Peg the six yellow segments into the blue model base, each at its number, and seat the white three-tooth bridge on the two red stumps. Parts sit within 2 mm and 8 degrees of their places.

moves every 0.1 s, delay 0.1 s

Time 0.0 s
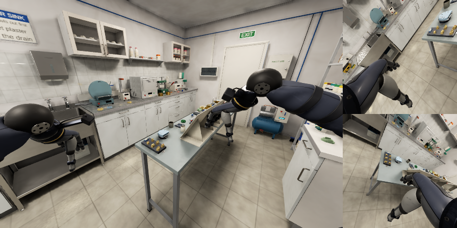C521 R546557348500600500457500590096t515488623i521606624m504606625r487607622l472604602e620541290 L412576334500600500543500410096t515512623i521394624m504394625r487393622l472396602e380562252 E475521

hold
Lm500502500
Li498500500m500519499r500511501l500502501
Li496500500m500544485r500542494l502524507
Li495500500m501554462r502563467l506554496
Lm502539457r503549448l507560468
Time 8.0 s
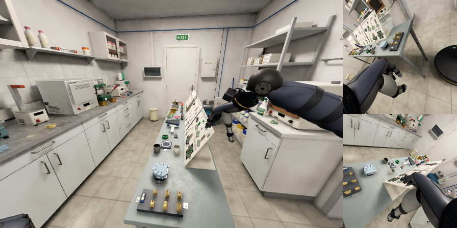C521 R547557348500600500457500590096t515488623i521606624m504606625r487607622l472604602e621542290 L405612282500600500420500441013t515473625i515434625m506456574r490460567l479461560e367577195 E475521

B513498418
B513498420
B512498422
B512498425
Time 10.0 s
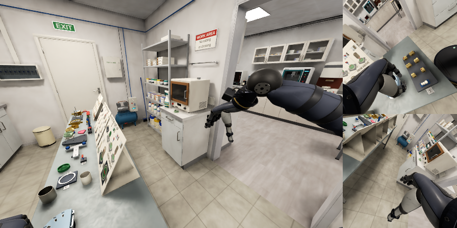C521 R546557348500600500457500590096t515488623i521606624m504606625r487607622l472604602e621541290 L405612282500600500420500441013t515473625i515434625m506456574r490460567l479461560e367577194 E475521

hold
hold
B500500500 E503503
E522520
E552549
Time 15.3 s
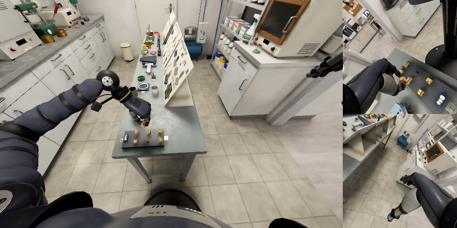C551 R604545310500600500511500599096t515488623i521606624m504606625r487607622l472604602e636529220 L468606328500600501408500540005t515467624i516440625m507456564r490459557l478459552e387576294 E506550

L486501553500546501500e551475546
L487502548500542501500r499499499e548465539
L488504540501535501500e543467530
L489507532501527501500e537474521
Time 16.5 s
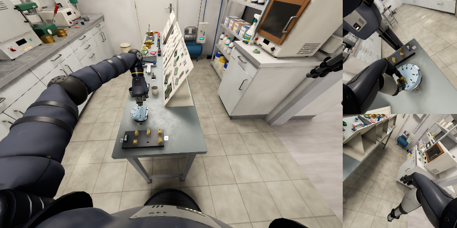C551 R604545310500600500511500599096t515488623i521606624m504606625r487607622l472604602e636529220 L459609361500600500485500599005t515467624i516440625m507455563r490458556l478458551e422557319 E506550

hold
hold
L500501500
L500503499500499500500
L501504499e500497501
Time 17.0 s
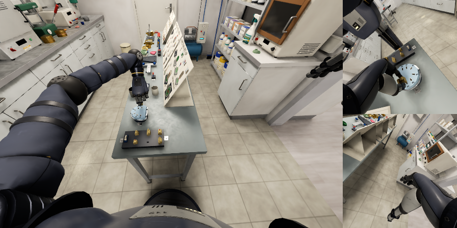C551 R604545310500600500511500599096t515488623i521606624m504606625r487607622l472604602e636529220 L459610361500600500485500599005t515467624i516440625m507455563r490458556l478458551e422557319 E506550

L501505499500498500500e499495500
L501506500
L500507500
L500507500
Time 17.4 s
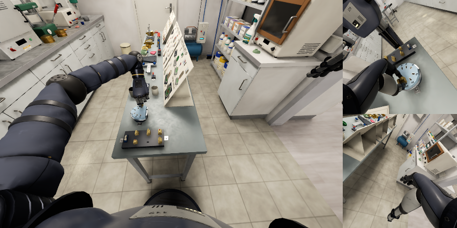C551 R604545310500600500511500599096t515488623i521606624m504606625r487607622l472604602e636529220 L459612361500600500483500599005t515467624i516440625m507455563r490458556l478458551e421556319 E506550

L499506500
L500505500
L500505500
L500504500
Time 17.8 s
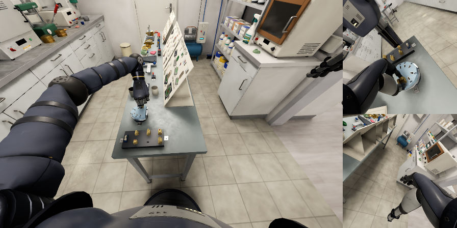C551 R604545310500600500511500599096t515488623i521606624m504606625r487607622l472604602e636529220 L459615361500600500483500599005t515467624i516440625m507455563r490458556l478458551e422557319 E506550

L500503500
L500502500
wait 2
L500500500t501494498i501506498
Lt499500500i500501500
L500498500t500501500i500499500
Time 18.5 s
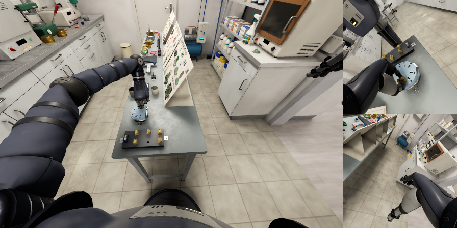C551 R604545310500600500511500599096t515488623i521606624m504606625r487607622l472604602e636529220 L459615361500600500483500599006t515468624i516439625m507455563r490458556l478458551e422558319 E506550

L500495499t500503500i500497500
L500491499t500503500i499496500
L500488500t500503500
L500485498500498499500i500498500m500500502r500502502l500501502
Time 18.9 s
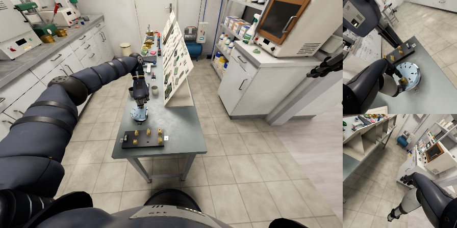C551 R604545310500600500511500599096t515488623i521606624m504606625r487607622l472604602e636529220 L459613361500600500483500599011t515471625i515435626m507455563r490458556l478458551e422557319 E506550

L500484494500493499500m500501506r500502506l500501503
L499486484500482500500m500501504e469493488
L498489472500470500500m500501507l501502504e452494480
L497493462499460500500r500500502
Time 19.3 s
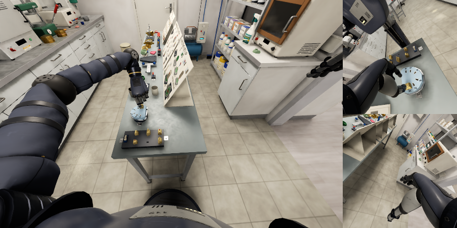C551 R604545309500600500511500599096t515488623i521606624m504606625r487607622l472604602e636529220 L459607356500600501465499594013t515472625i515434626m507456568r490460562l478460554e415554317 E506550

L498498456499454499500m499500505r500500502l501501503
L498506454500451499500r500500502
L499512456500452499500m500500502r500500502l500500502e444502445
L500515460499457499500m500500501r500500502e456499449
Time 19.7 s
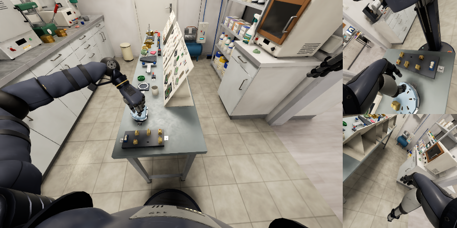C551 R604545310500600500511500599096t515488623i521606624m504606625r487607622l472604602e636529220 L458607339499600501414499552012t515472625i515434626m506456573r490460564l479461558e389555301 E506550

L500516466499464499500e467500455
L500515473500472499500e477500465
L500511480500479499500
L500507488500486499500
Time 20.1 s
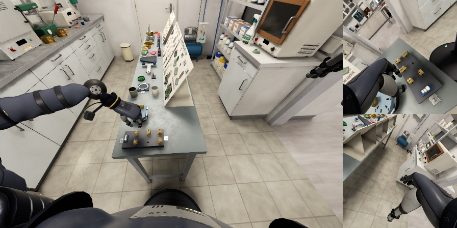C551 R604545310500600500511500599096t515488623i521606624m504606625r487607622l472604602e636529220 L458614325499600500400499505012t515472625i515434626m506457574r490460566l478461559e374555282 E506550

L500504493500492499500
L500503497
hold
hold
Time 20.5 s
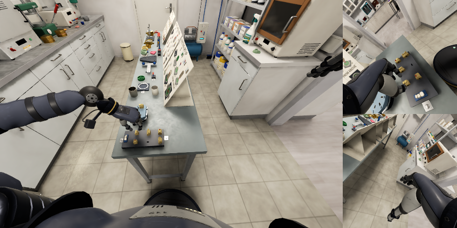C551 R604545310500600500511500599096t515488623i521606624m504606625r487607622l472604602e636529220 L458615323500600500400500495012t515472625i515434626m506457574r490460566l478461559e371555277 E506550

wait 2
L500503500
L500507500
L499511500
L500513500
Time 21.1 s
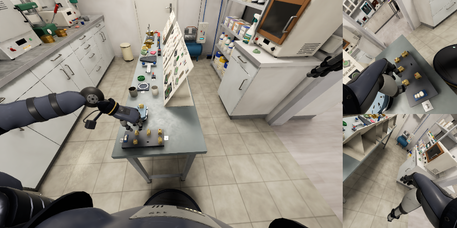C551 R604545310500600500511500599096t515488623i521606624m504606625r487607622l472604602e636529220 L458617323500600500400500495012t515472625i515434626m506457574r490460566l478461559e371555278 E506550

L500513500
L500511500t500495500i500505500
L500508500t500494500i500506500
L500505500i500506500
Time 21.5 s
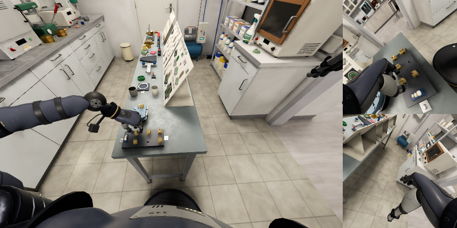C551 R604545310500600500511500599096t515488623i521606624m504606625r487607622l472604602e636529220 L458622323500600500400500495011t515471625i515435626m506457574r490460566l478461559e372557278 E506550

Li500504500
L500501500t501495498i501505498
Lt501491497i501509497m500500497r500500498l501499498
L500501500t501488496i502512496r500500497
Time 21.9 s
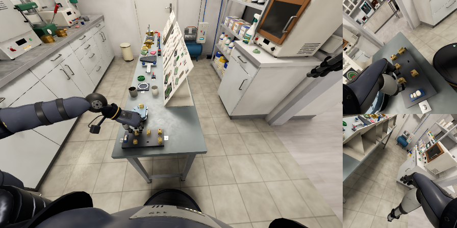C551 R604545310500600500511500599096t515488623i521606624m504606625r487607622l472604602e636529220 L458623323500600500400500495006t515468624i516439626m506456574r490460566l478461559e372557278 E506550

Lm500500497l501499497
L500499500m500500497r500500497
L500493500m500500497r500500497l500500498
L500485500m500500497l500500498
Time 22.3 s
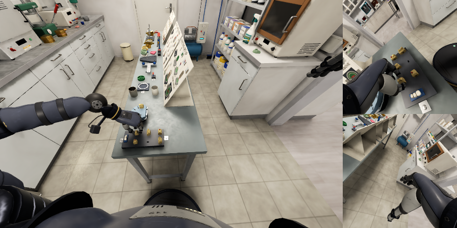C551 R604545310500600500511500599096t515488623i521606624m504606625r487607622l472604602e636529220 L458623323500600500400500495005t515467624i516440626m506456570r490460562l479460556e372557278 E506550

L499478500m500500497r500500497l500500498
L499474502500502500500
L498473513500512501500m500500497r500499497l500499498
L497475526500524501500
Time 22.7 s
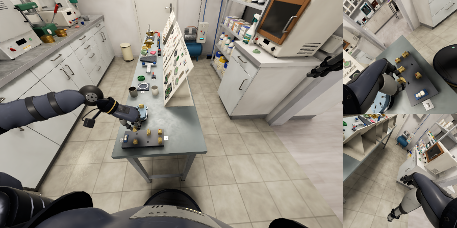C551 R604545310500600500511500599096t515488623i521606624m504606625r487607622l472604602e636529220 L457613324500600500400500498005t515467624i516439626m506456566r490460559l479460553e371555278 E506550

L496480539500536500500m500500497r500499498l500499498e528495545
L495487548500545500500
L495494550500547500500
L496500547499546500500i502512496m500499499r500499499
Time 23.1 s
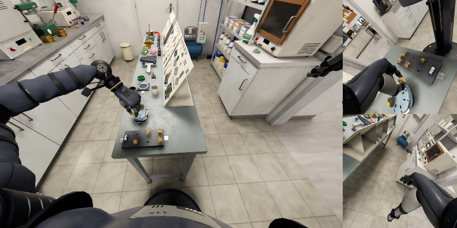C551 R604544310500600500511500599096t515488623i521606624m504606625r487607622l472604602e636529220 L455606341500600501414500551005t515467624i516439626m506456563r490459557l478459551e383553294 E506550

L496504540500540501500
L497507533500532501500e551499534
L497508523500523501500
L497506515501515502500
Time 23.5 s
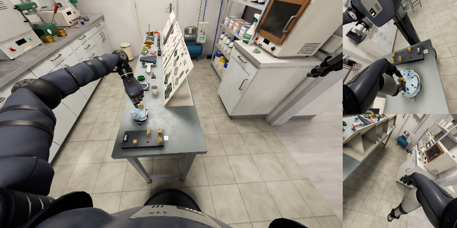C551 R604545310500600500511500599096t515488623i521606624m504606625r487607622l472604602e636529220 L454607357501600499453502588005t515467624i516440626m506455563r490458556l478459551e405555312 E506550

L498504508501508502500
L499502504501503501500
hold
hold
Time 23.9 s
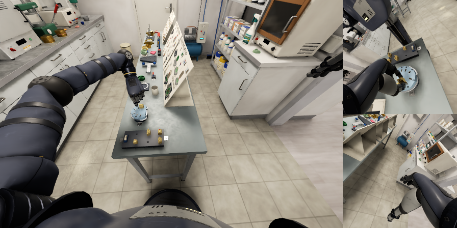C551 R604545310500600500511500599096t515488623i521606624m504606625r487607622l472604602e636529220 L454609360500600500462500593005t515467624i516440626m506455563r490458556l478459551e413555316 E506550

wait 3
L500501500
L501503499500499500500
L502505499
L501505500500499500500
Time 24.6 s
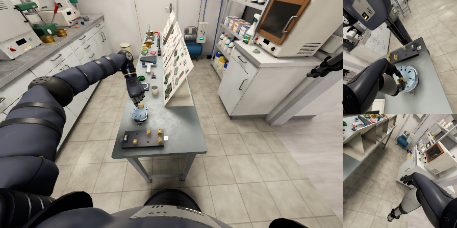C551 R604545310500600500511500599096t515488623i521606624m504606625r487607622l472604602e636529220 L454610360500600500461500592005t515467624i516440626m506455563r490458556l478459551e412555316 E506550

L501506500500499500500
L501507500
L500507500
L500506500
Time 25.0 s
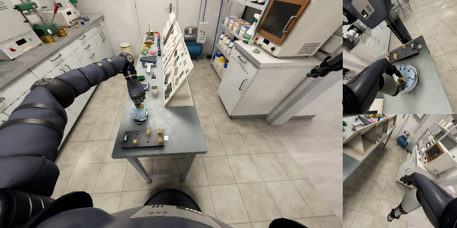C551 R604545310500600500511500599096t515488623i521606624m504606625r487607622l472604602e636529220 L454613360500600500460500592005t515467624i516440626m506455563r490458556l478459551e413557316 E506550

L500505500
L500505500
L500504500
L500503500
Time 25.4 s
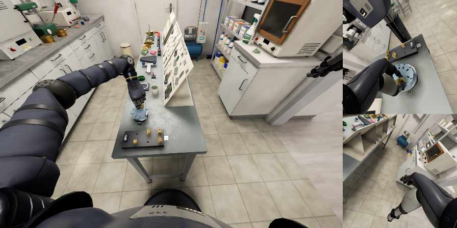C551 R604545310500600500511500599096t515488623i521606624m504606625r487607622l472604602e636529220 L454615360500600500460500592005t515467624i516440626m506455563r490458556l478459551e413558316 E506550

L500502500
hold
Lt502489497r500499500
hold
Lt502491498i501508498
Lt500497499i500503499
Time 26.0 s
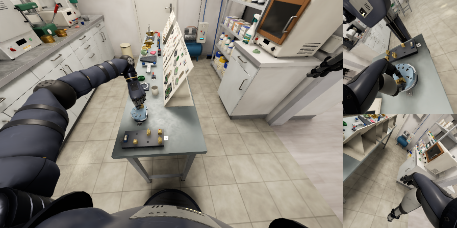C551 R604545310500600500511500599096t515488623i521606624m504606625r487607622l472604602e636529220 L454615360500600500460500592006t515468624i516440625m506455563r490457556l478459551e413558316 E506550

L500500500t500501500i500499500r500501500
L500499500t500502500i500498500
L500496500t500503500i500497500
L500491499t500503500i500497500
L500487499t500502500i500497500m500500502r500500501l500501501
L502485497500498500500r500502503l501502503
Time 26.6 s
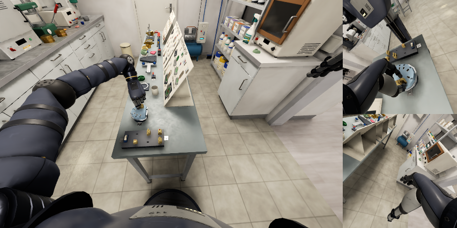C551 R604545310500600500511500599096t515488623i521606624m504606625r487607622l472604602e636529220 L454613360500600500461500592011t515471624i516436625m506455563r490458556l478459551e413558316 E506550

L505484493500494500500i499499500m500501507r500501506l501501505e491491497
L514486480500484500500i499499500m500503506r500501504l500501504e477492490
L524489465500474500500m500501506l500500502e464495481
L532493453500466500500m500500505r500500502l500500502
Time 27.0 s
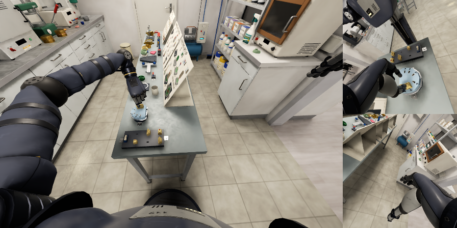C551 R604544309500600500511500599096t515488623i521606624m504606625r487607622l472604602e636529220 L457607356500600500450499587012t515472624i515434626m507457569r490460561l479460556e407554314 E506550

L537498446500461499500
L539506443500459499500r500500502
L538512445500460499500r500500502l500500502
L535516452500464498500m500500501e483497483
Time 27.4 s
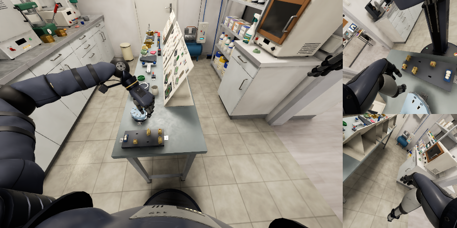C551 R604544310500600500511500599096t515488623i521606624m504606625r487607622l472604602e636528220 L474607332498600501409498542012t515472624i515433626m507457573r490460564l478461558e388554300 E506550

L530516459500469498500r500500502
L523514467500476498500l501500501
L517511476500483498500
L511507485500490499500
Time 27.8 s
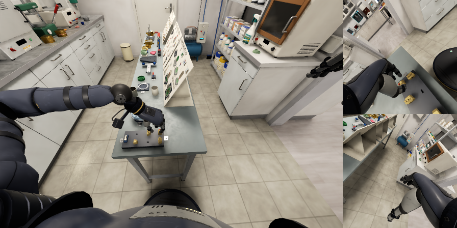C551 R604545310500600500511500599096t515488623i521606624m504606625r487607622l472604602e636529220 L485613317499600501400499505012t515472624i515433626m507457574r490460566l478461559e386553298 E506550

L506504492499494499500
L502502496
L500501499
hold
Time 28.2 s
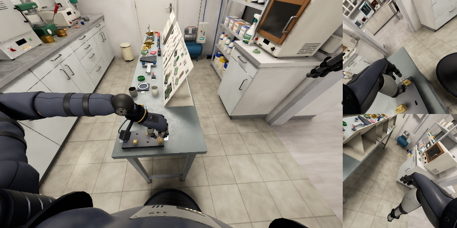C551 R604545310500600500511500599096t515488623i521606624m504606625r487607622l472604602e636529220 L488615312500600500400500495012t515472624i515433626m507457574r490460566l479461560e386554298 E506550

hold
hold
L500504500
L500507500
L500511500
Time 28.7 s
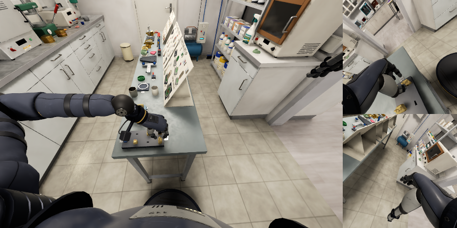C551 R604545310500600500511500599096t515488623i521606624m504606625r487607622l472604602e636529220 L488617312500600500400500495012t515472624i515433626m507457574r490460566l479461560e386555298 E506550

L500513500501501500500
L500513500
L500510500500500500500t500496500i500505500
L500507500t500495500i500506500
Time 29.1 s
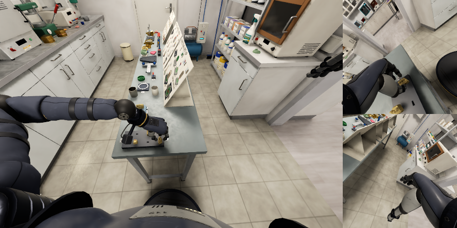C551 R604545310500600500511500599096t515488623i521606624m504606625r487607622l472604602e636529220 L488622312500600500400500495012t515472624i515434626m507457574r490460566l479461560e387557299 E506550

L500505500i500506500
L500503500t500496500i501506500
Lt501497499i501504499
Lt501493498i501508497m500500498r500500498l500500498
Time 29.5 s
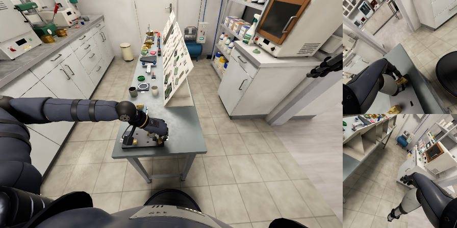C551 R604545310500600500511500599096t515488623i521606624m504606625r487607622l472604602e636529220 L488623312500600500400500495006t515469625i516439626m507457574r490460566l479461560e387558299 E506550

Lt502489496i502511495m500500497r500500497
Li502511496m500500497l500500497
L500499500t501488497i502511497m500500497r500500497
L500493500m500500497r500500497l501500498
L500485500m500500497l501499498
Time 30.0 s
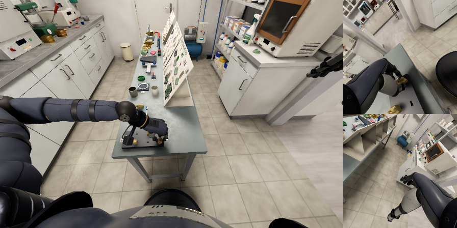C551 R604545310500600500511500599096t515488623i521606624m504606625r487607622l472604602e636529220 L488623312500600500400500495005t515468624i516440625m507457570r491460562l479461556e387558299 E506550

L499478500m500500497r499500497l500499498e499488499
L498474502500501500500e497486498
L490473512500504500500m500500497r500499497l500500498e493487494
L479474524500509500500
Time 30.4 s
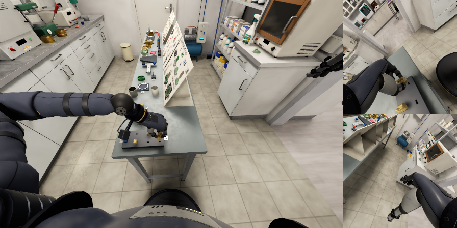C551 R604545310500600500511500599096t515488623i521606624m504606625r487607622l472604602e636529220 L487614313500600500400500497005t515468624i516439626m507456567r490460559l479460554e386554298 E506550

L467479537500513500500m500500497r500499498l500499498
L459486547500517501500
L456494551499519500500
L456499551499519500500m500499499r500499499l500499499
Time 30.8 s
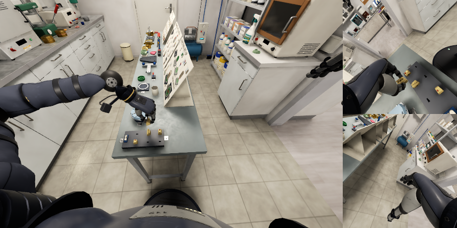C551 R604545310500600500511500599096t515488623i521606624m504606625r487607622l472604602e636529220 L473606330500600501401500517005t515468624i516439626m507456564r490459557l478459552e383552295 E506550

L459502548500517500500
L464504542501515501500e516502517
L471507533500513501500e516499516
L478508526500510501500
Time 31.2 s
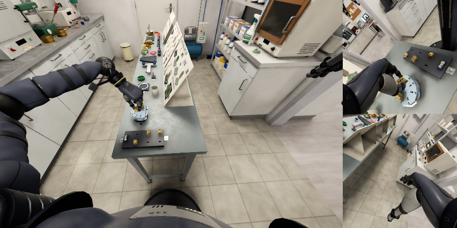C551 R604545310500600500511500599096t515488623i521606624m504606625r487607622l472604602e636529220 L456606349501600500408501540005t515468624i516439626m507455563r490458556l478458551e387554299 E506550

L486507517501506501500
L492505510501503501500
L496502504500502501500
L499501501500501501500
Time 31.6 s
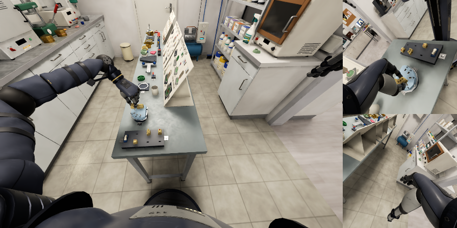C551 R604544310500600500511500599096t515488623i521606624m504606625r487607622l472604602e636529220 L450609356501600500412501547005t515468624i516439626m507455563r490458556l478458551e392555303 E506550

hold
hold
hold
L500501501500499500500
L500502501500498500500
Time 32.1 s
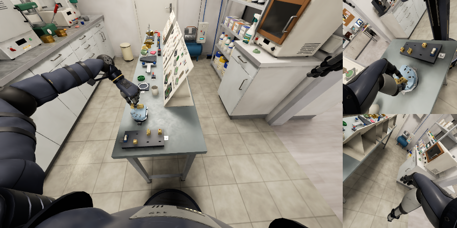C551 R604545310500600500511500599096t515488623i521606624m504606625r487607622l472604602e636529220 L450609356500600500412500548005t515468624i516439626m507455563r490458556l478458551e392555304 E506550

L501504501500498500500
L501506501500498500500
L501507501
L501507501
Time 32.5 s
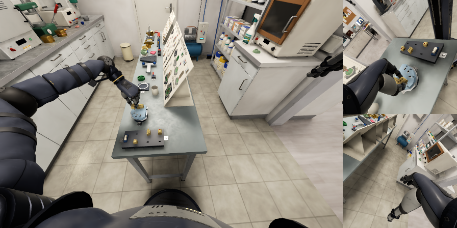C551 R604545310500600500511500599096t515488623i521606624m504606625r487607622l472604602e636529220 L451611357500600500411500545005t515468624i516439626m507455563r490458556l478458551e392555304 E506550

L500506500
L500506500
L500506500
L500505500
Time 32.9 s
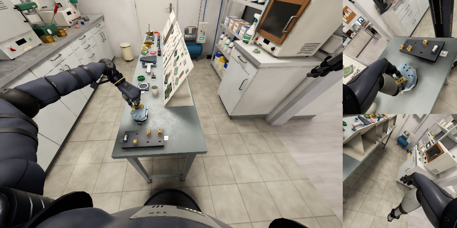C551 R604545310500600500511500599096t515488623i521606624m504606625r487607622l472604602e636529220 L451613357500600500411500545005t515468624i516439626m507455563r490458556l478458551e393557304 E506550

L500504500t502489497r499499500
L500503500
L500502500
hold
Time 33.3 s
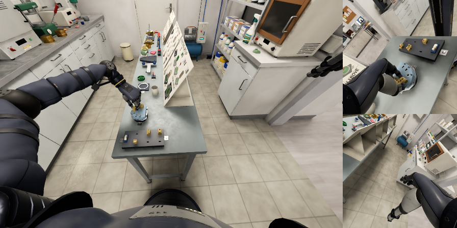C551 R604545310500600500511500599096t515488623i521606624m504606625r487607622l472604602e636529220 L451615357500600500411500545005t515468624i516440626m507455563r490457556l478458551e393558304 E506550

hold
Lt501494498i501506498
L500500500t499500500i500501500
L500499500t500501500i500498500
L500496500t500503500i500497500
L500492500t500503500i499496500
L500487499t500504500
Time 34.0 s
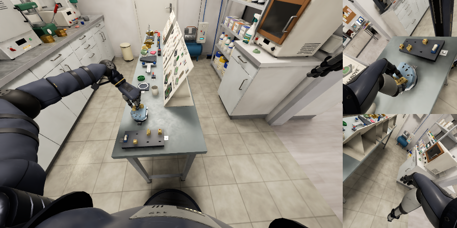C551 R604545310500600500511500599096t515488623i521606624m504606625r487607622l472604602e636529220 L451614357500600500411500545009t515470624i516437626m507455563r490457556l478458551e393557304 E506550

L502485496500498500500t500502500i499497500m500502503r500500503l500500502
L506484490500495500500m500501507r500501504l501502505
L517486474500488500500m499501507r501503505l501504504e481489483
L527489458500482500500m499500503r500502505l501502504
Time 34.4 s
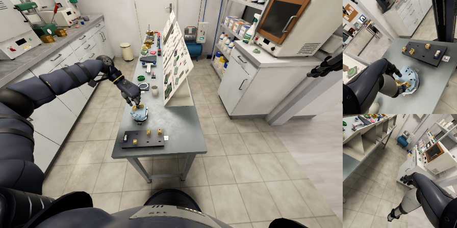C551 R604545310500600500511500599096t515488623i521606624m504606625r487607622l472604602e636529220 L453608354500600500408500540013t515473624i515433626m507457568r490458560l478459554e391555302 E506550

L533500448500478500500i500501500m500500502r500499503l500500503
L535512447500476500500m500500502r500499503l500499503
L531518454500479499500r500500502l500500502
L524520463500484498500m500500502r500501502
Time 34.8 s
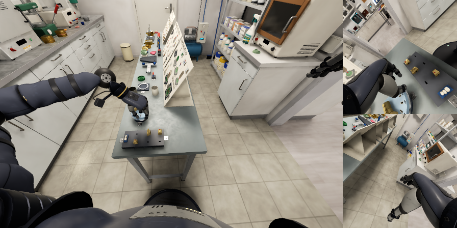C551 R604545310500600500511500599096t515488623i521606624m504606625r487607622l472604602e636529221 L467610333499600501400499509013t515473624i515433626m506457571r490459564l478460558e381553293 E506550

L516516476499489499500m500500502
L509510487499494499500
L504505494500497500500m500499502
hold
